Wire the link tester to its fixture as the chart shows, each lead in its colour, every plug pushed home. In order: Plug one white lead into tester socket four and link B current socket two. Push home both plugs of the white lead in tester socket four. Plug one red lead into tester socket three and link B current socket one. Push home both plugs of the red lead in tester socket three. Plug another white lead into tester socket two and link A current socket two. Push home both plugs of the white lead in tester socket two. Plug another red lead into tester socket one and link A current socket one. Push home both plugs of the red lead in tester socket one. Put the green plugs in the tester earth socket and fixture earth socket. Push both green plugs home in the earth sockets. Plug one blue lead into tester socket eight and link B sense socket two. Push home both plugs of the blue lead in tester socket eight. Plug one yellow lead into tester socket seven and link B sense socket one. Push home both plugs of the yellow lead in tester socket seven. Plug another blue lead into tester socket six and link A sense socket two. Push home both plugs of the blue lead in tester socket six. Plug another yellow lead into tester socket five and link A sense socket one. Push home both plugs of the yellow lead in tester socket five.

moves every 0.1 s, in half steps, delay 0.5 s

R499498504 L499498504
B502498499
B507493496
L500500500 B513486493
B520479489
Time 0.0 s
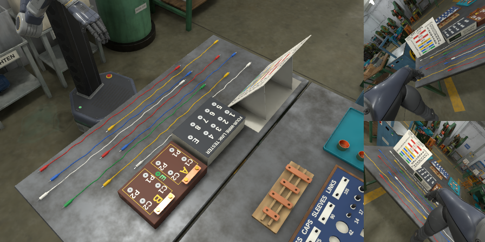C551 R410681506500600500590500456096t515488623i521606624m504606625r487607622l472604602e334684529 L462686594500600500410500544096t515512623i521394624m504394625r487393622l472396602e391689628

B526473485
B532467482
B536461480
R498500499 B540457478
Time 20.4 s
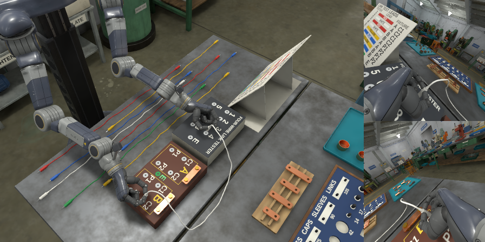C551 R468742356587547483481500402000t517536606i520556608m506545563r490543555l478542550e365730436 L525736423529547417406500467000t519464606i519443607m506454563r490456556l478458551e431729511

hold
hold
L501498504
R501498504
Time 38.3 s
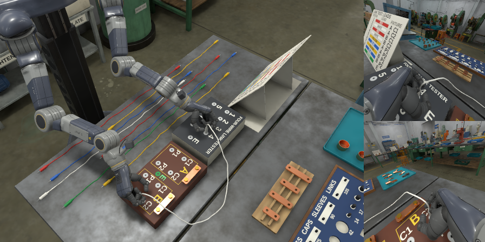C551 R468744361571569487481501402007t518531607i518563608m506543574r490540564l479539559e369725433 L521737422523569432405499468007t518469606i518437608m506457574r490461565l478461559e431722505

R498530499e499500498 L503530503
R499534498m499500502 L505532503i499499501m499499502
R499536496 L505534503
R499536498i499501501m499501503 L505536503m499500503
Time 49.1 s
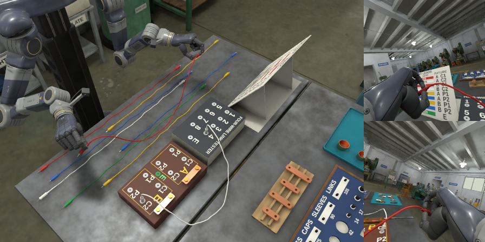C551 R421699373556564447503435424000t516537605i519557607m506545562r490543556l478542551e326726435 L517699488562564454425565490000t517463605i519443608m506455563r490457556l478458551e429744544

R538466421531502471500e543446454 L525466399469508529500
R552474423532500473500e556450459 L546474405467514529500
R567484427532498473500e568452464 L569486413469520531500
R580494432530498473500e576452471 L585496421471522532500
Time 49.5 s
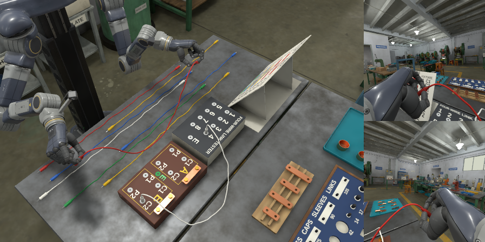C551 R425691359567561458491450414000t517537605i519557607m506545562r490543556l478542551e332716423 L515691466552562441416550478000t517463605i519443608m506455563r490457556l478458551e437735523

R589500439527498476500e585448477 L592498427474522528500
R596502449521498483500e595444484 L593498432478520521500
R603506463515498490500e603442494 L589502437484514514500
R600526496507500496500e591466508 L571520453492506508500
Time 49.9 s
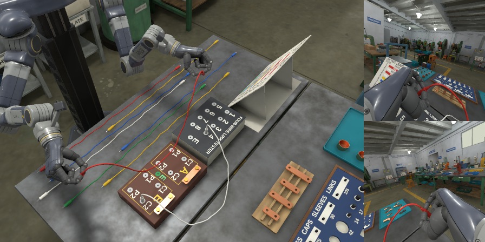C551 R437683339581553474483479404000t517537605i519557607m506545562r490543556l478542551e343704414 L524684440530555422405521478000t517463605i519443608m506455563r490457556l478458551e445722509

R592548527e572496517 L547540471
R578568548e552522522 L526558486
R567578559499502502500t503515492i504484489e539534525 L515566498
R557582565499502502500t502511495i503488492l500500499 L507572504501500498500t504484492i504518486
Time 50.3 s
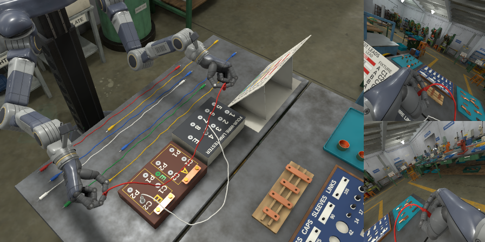C551 R456683328588545484484498401000t517537605i519557607m506545562r490543556l478542551e363692410 L540684424510546412401502490000t517463605i519443608m506455563r490457556l478458551e458705504

R552584568t502506498i502492495m500501499 L500572506t503489495i503515489m500500499l501500499
R547586571499502502500 L495574509t502493498i502511493r500499499
R542584573m500500501 L488574513502500501500t501493498i502510493
R529584578l500500501 L476574520
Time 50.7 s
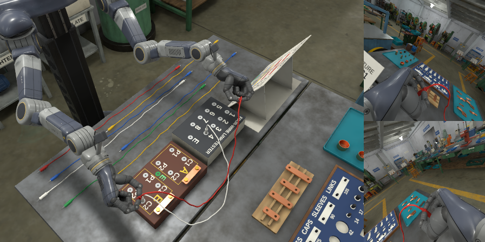C551 R477697336588545485483500401000t518537605i519557607m506545562r490543556l478542551e374696414 L550695417507545411400499492000t517463605i519443608m506455563r490457556l478458551e461703505

R514584580499500502500e497552534 L465572530
R488576575 L449570544502500501500
R467564568 L438562554m500500501r500501501l500501501
R461558552t501508496l501500500 L443558549t501491496i502511493
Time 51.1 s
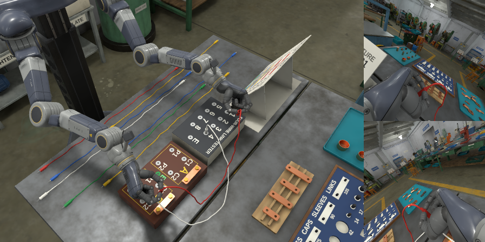C551 R487714349588545484482500402001t518536606i519557607m506546561r490543555l478542550e379707422 L549710418507545411400500492000t518464606i519443608m506455562r490456555l478458550e458711508

R466554532t500511494i501490493 L458554534502502501500t501488494i503513491
R479544517t500510495i501490494 L476544520t501486493i503514490
R488532507501500502500t500507497i501493495 L489532510t501487494
R495516503 L495516503t501492497i502510493m500500499r499499499l500499499
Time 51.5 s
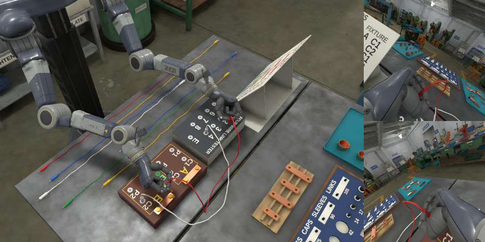C551 R488732365587546484482499402000t519536606i520557607m506545563r490543555l477542551e374720430 L541725426507546412400500492001t518465607i519443608m506455562r490456555l478458550e448726516

R498504501500500500500
Re500494494 Ll501500500
hold
hold
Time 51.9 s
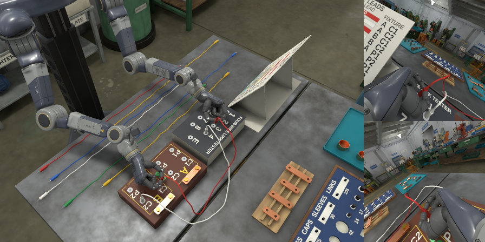C551 R482742371587546484482500402000t518536606i519557607m506545563r490543555l478542550e369727435 L533736432506547412400500493000t518464606i519443608m506455563r490457556l478459551e442733522

hold
hold
L499498504
R499496504
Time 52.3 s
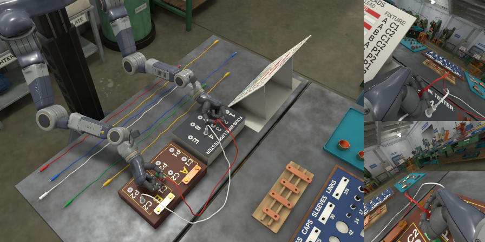C551 R481744372587547484482500402000t518536606i519557607m506545563r490543555l478542550e369727434 L532738432506547412400499493000t518465607i519443608m506455562r489456555l478458550e442733522

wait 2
L499498502
hold
R494498500499500498500 L500500500502500499500
R487500503499500496500 L499504498508500500500
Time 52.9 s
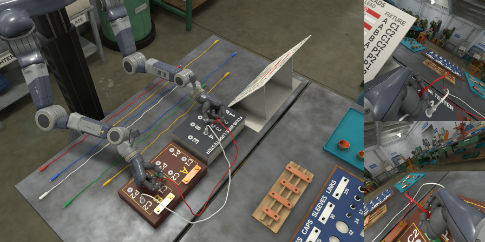C551 R481744372587547484482500402000t518536606i519557607m506545563r490543555l478542550e369727434 L533738433506547412400499493000t518465607i519443608m506455562r489456555l478458550e442733522

R487502503500500494500 L497506495508500500500
R491502502
R498502501 L499502502502500501500
R499500502 L499502504
R499500502 L499502504
R499502502 L499502504
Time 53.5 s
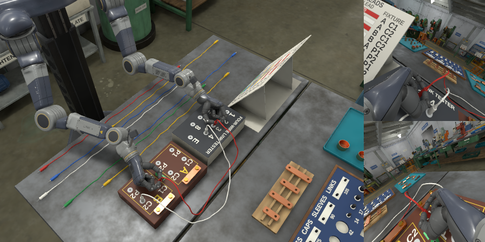C551 R480744372588544484482500402000t518536606i519557607m506545563r490543555l478542550e367728435 L533739432506551414400500493000t518465607i519443608m506455562r489456555l478458550e442732521

R498504501 L499502504
R498506501499500502500 L499506504502500501500
R496508501501500504500t500508497i502491495 L498508506502500499500t499492497m500500501
R496508501503500505500t500510495i502489493 L497508510t499491496i502511492
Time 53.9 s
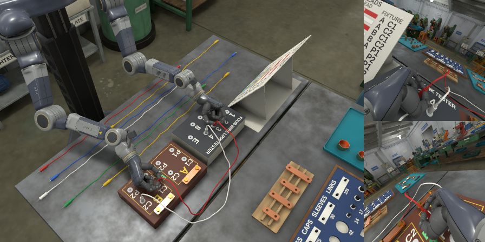C551 R480745372588544484482500402000t518536606i519557607m506545563r490543555l478542550e367729436 L533740432506552415400500493000t518465607i519443608m506455562r489456555l478458550e442732521

R496510501505502505500t500512494i502488492 L496508514501500498500t500489495i503513491
R493512502507502504500t500514493i503486491 L496508515501502496500t500487494i501514490
R493512502507500504500t500516492i502485490 L498506514501502496500t501485492i499515489
R492510498505502503500t500518490i500484489 L496512514502502499500t503483491i503518486
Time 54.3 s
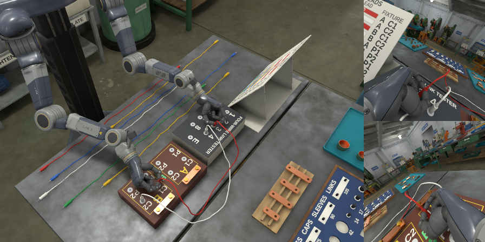C551 R479745372588545484482500402000t518536606i519557606m506545563r490543555l478542550e367729436 L533740432506552415400500493000t518465607i519443607m506455562r489456555l478458550e442732521

Ri502483488 L497514512502502499500t503481490i504520484
Lt503482490
hold
R497512503501500502500
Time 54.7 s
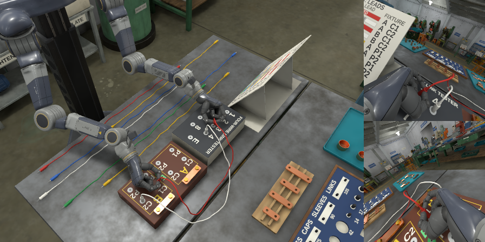C551 R479745372587548485482503402000t519536606i520557607m506545563r490543555l478542550e367728435 L532740435507552415400504494000t517464606i519443608m506455563r489456555l478458550e441734523

hold
hold
hold
hold
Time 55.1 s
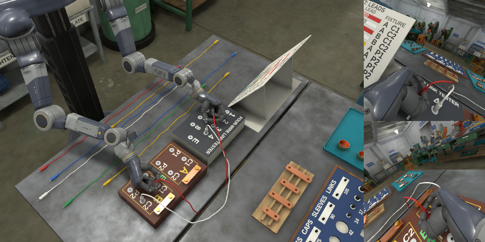C551 R478745371587548485481504402000t519537606i519557606m506545563r490543555l478542550e367728435 L532740435507552415400505495000t516464606i519443608m506455563r489456555l478458550e441734524

hold
hold
hold
hold
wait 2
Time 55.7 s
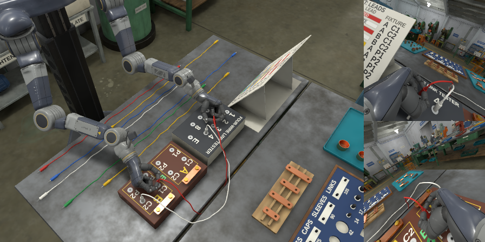C551 R478745372586548485481504402000t519537606i519557606m506545563r490543555l478542550e367728434 L532740436507552415400505495000t517464606i519443608m506455563r489456555l478458550e441734524

Lt504482492
hold
hold
hold
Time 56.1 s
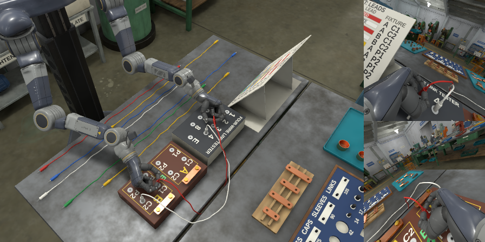C551 R478745371586548485481504402000t519537606i519557606m506545563r490543555l478542550e367728434 L532740436507552415400505495000t517464606i519443608m506455563r489456555l478458550e441734524

hold
hold
L497512503
hold
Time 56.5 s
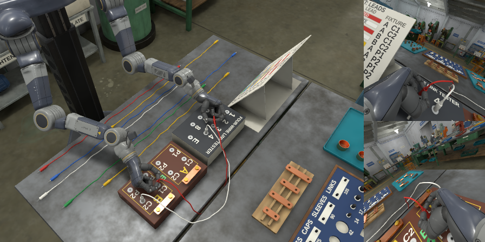C551 R479745371586548485481504402000t519537606i519557606m506545563r490543555l478542550e367728434 L532740436507552415400505495000t517464606i519443608m506455563r489456555l478458550e441734524

hold
hold
hold
hold
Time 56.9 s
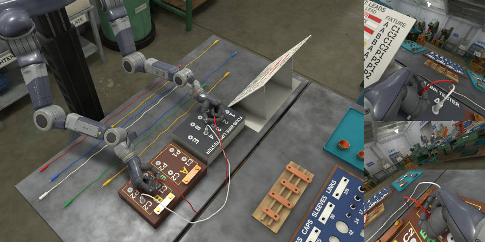C551 R479745371586548485481504402000t519537606i519557606m506545563r490543555l478542550e367728434 L532740436507552415400505495000t518464606i519443608m506455563r489456555l478458550e441734524

hold
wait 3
Rt499517490
hold
hold
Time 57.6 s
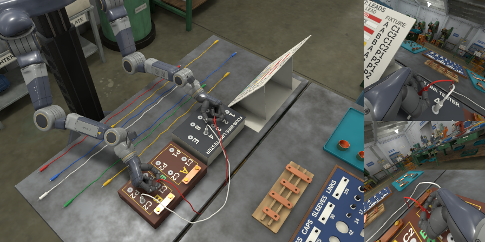C551 R479745371586548485481504402000t519537606i519557607m506545563r490543555l478542550e367728434 L532740436507552415400505495000t518464606i519443608m506455563r489456555l478458550e441734524

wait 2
R498504501 L499504502
R498496501 L500496500
R500492500 L499490498
R501490498 L495488497
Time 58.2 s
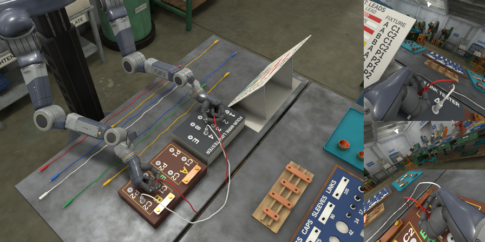C551 R479745371586548485481504402000t519537606i519557607m506545563r490543555l478542550e367728434 L532740436507552415400505495000t518464606i519444607m506455563r489456555l478458550e441734524

R502490499t500512493i503485490m500500499 L495490497t501486494i504516487m500500499
R502494499t500508496i502489493l500500499 L495494497t500491496i503513490m500499499l500499499
Rt500505498i502491494 Lt500494498i502511492
Rl501500500 Lt500493497l500500501
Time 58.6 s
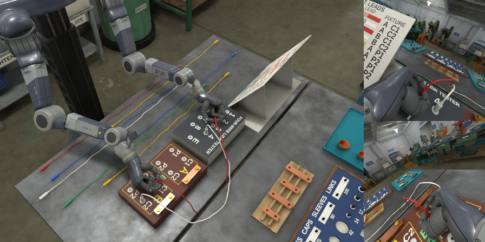C551 R479745371586549485481504402000t517537605i519557607m506545563r490543555l478542550e367727434 L532740435507553416400504495000t518464607i519444607m506455563r489456555l478458550e442734524

Rl501500501 Ll500501501
hold
Lt503491496i495507494m500501501
hold
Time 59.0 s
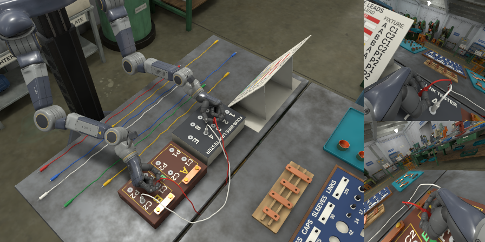C551 R479744371586549485481504402000t516536605i520557607m506545562r490543555l478542550e368726434 L531738434507553415400504495001t518465607i521444607m506454562r489456555l478457550e441734523

Lt504490496i497508494l501500500
hold
hold
hold
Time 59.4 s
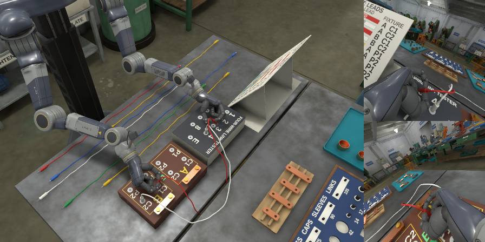C551 R479744371586549485481504402000t515536606i520557607m506545562r490543555l478542551e368727434 L532738434507553415400504495001t516466608i521445606m506455562r489456555l477458551e441734523

R501498504501500498500t502507497i500492495m500500501 L499500498
R502498509500500494500 L500502494502500501500
R503500511498500493500 L500502494t501490495i502509495
R503500511498500493500 L500502494
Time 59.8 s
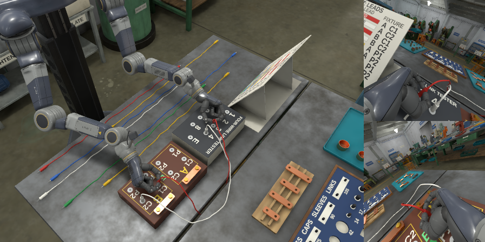C551 R479744371586549485481504402000t515536606i520557607m506545562r490543555l478542551e368727434 L532738434507553415400504495001t518466608i519444606m506455563r489456555l478458551e441734523

R503498511500500494500 L500502494
R502498509500500494500 L502502494502500501500
R500498506 L501500496
hold
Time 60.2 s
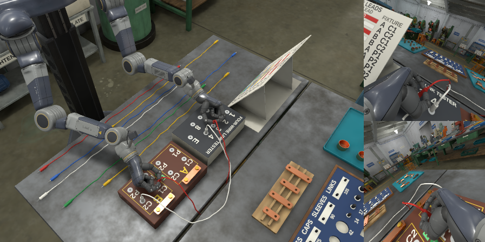C551 R480744372588546485481504402000t516536606i519557607m506545563r490543555l478542551e368728435 L532739433507554416400504495001t518466608i520444606m506455563r489456555l478458551e442733522

hold
hold
R501498496499500502500 L497500505498500499500
R502498492 L494500507
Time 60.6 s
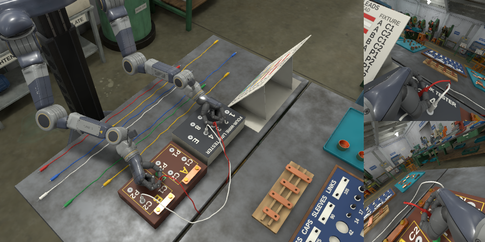C551 R481744373589543485481505402000t516536606i519557607m506545563r490543555l478542551e368729436 L532739431506554416400504495001t518466607i520444607m506455563r489456555l478458551e442732521

hold
L497498503
hold
hold
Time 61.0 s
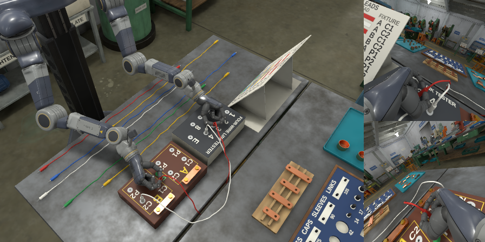C551 R481744372589543485481504402000t516536606i519557607m506545563r490543555l478542551e368729436 L532740432506554416400504495001t518466607i520444607m506455563r489456555l478458551e442732521

R500498500501500502500 L499498502
R501498498501500504500t503507497 L499498502498500499500
R501498498
R500500500
R498502501 L499500502
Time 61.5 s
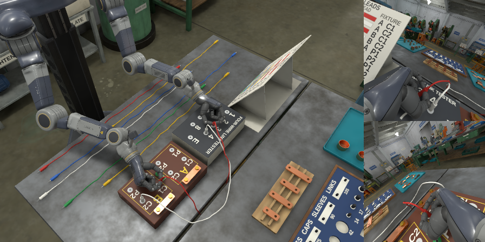C551 R481744372589543485481504402000t516536606i519557607m506545563r490543555l478542551e369728436 L531740432506554416400504495001t518466607i520444607m506455563r489456555l478458551e442733522

R497502503e500496494 L499502504
R495506503 L499506504502500501500t501490495i500509495
R496506501499500502500 L499506504
R493506502 L500504508501498502500
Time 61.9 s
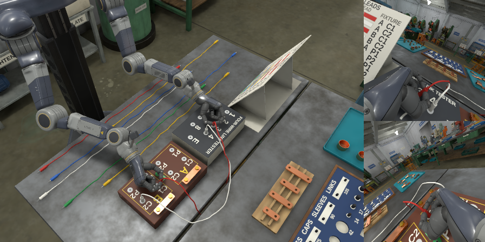C551 R482744371588545485481504402001t518535606i519557607m506545563r490543555l478542551e369727435 L531740432507553416400504495001t518466607i520444607m506455563r489456555l478458551e442733522

R491506504t500508497 L499506512501498504500
R486506505t500511495i502490493 L498506514500498506500t502488494i502511493
R484506504t500513494i503488492 L500506516500496506500t502486493i503512492r500500501
R486508505t500514493i503486491 L500506516500496506500t502484492i503514490
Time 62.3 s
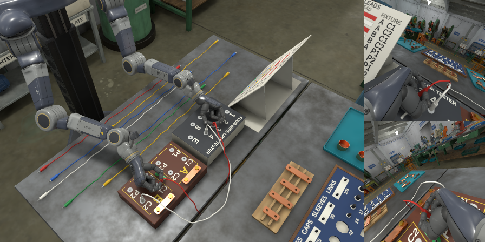C551 R481745372588545485481504402001t518535606i519557607m506545563r490543555l478542551e369727434 L531740432507554416400504495001t518465607i519444607m506455563r489456555l478458551e442733522

R489510503501500502500t500516491i503484489 L501506513500498506500t501483490i501516488
Rt501518490i504483488 L497508510t502482489i505519486
Lt502481488
hold
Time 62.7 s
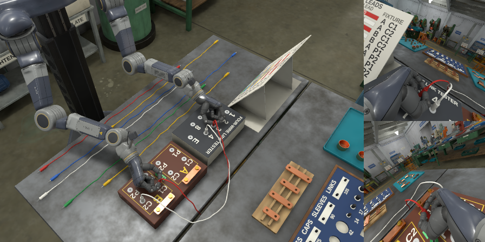C551 R479745372588545485481504402000t519536606i519557607m506545563r490543555l478542551e367728435 L532741434506554416400501493000t519465607i521444608m506455563r489456555l478458551e441733522

Rt500517490
hold
hold
R498508506
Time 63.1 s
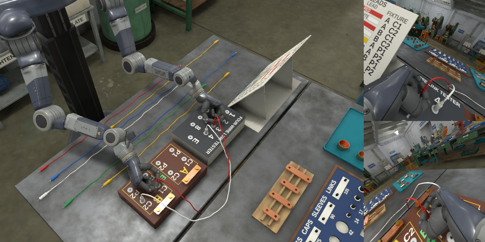C551 R478745372588546485482504402000t520536606i519557607m506545563r490543555l478542551e366729435 L532741436506554416400498492000t520464606i519443608m506455563r489456556l478458551e441733523

R499506504
R499506504496500501500
R499504504489500503500 Lt501481489i505520485
R498504506487500503500
R499504504487500503500
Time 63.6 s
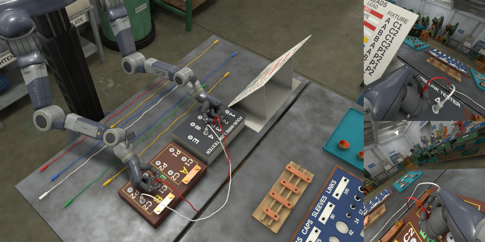C551 R478745372588546485481504402000t520536606i519557607m506545563r490543555l478542551e366729435 L532741436506554416400498492000t520464606i518443608m506455563r489456556l478458551e441734523

R497504503489502503500t499517489
R497506503489500503500
R497506503491500502500
hold
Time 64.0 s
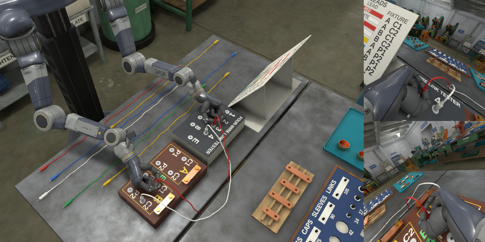C551 R478745372587546483482498402000t520536606i519557607m506545563r490543555l478542551e366729436 L532741436506554416400498492000t520464606i518443608m506455563r489456556l478458551e441734523

R496508501498502501500
hold
hold
R498502501 Lt500481489
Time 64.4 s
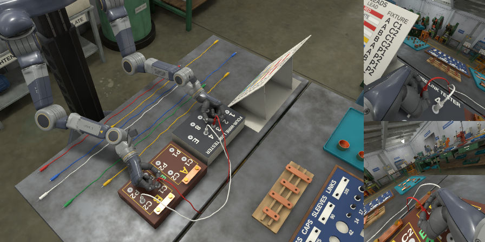C551 R478745372586546479482489402000t520536606i519557607m506545563r490543555l478542551e366730438 L532741436506554416400498492000t520464606i518443608m506455563r489456556l478458551e441734523

R499498502502500501500
R500496500506500500500t497517489i504483487
R502494501511500497500
R504492501512500495500t498513493i503485490m500500499
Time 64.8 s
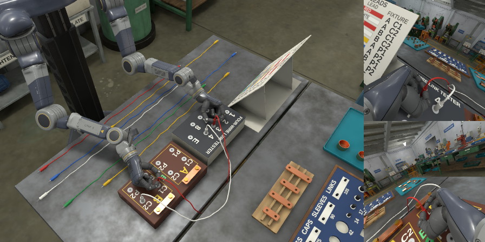C551 R478745372586545478481488403000t520536606i519557607m506545563r490543555l478542551e367730438 L532741436506554416400498492000t520464606i518443608m506455563r489456556l478458551e441733523

R506492502511500497500t499508497i502489493l500500499
R504496501t500505498i502491494
hold
R499498502l500500501
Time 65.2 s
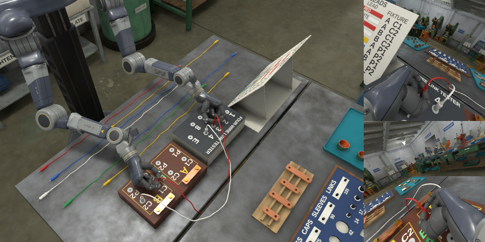C551 R479745372586546479481491402000t518537605i519557607m506545563r490543555l478542551e367730437 L532741436506554416400498492000t519464606i518443608m506455563r489456556l478458551e441734523

R499498502501500498500
hold
hold
R499498504505500497500 Lt500482490i505520484
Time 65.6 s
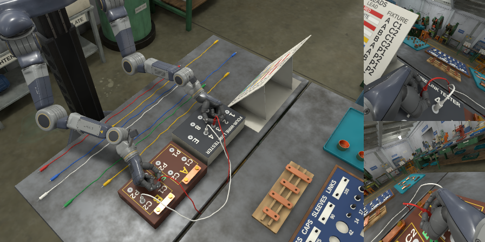C551 R480744372587546482481498402000t515536605i519557607m506545562r490543555l478542550e368729436 L532741436506554416400498492000t519464606i518443608m506455563r489456556l478458551e441734523

R500498506512502495500
R500498508514504495500t503506498i500492495m500500501
R500498508512504495500
R500498506
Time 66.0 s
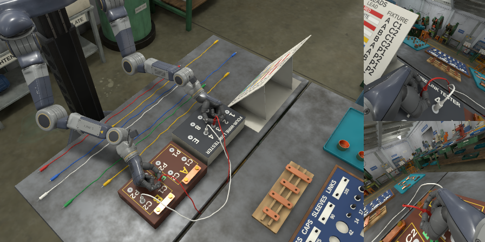C551 R480744372587545482481499402000t515536605i520557607m506545562r490543555l478542551e368729436 L532741436506554416400498492000t519464606i518443608m506455563r489456556l478458551e441734523

R501498504502500499500e502494492
L497506503
hold
hold
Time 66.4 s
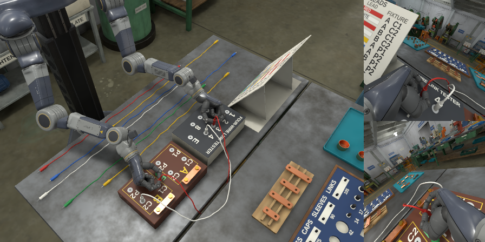C551 R480744373588544484479507402000t515536605i520557607m506545562r490543555l478542551e368729437 L532741436506554416400498492000t519464606i518443608m506455563r489456556l478458551e441734523

R500498500496500501500
R500498500491500504500
R500498500489500503500
R500500500489500503500
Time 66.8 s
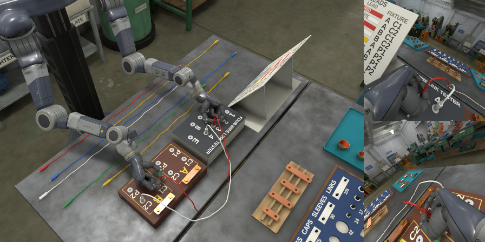C551 R481744373589543485479510403001t516535606i519557607m506545563r490543555l478542551e368728436 L532741436506554416400498492000t519464606i518443608m506455563r489456556l478458551e441734523

R500500500489500503500
R502498501489500503500
hold
hold
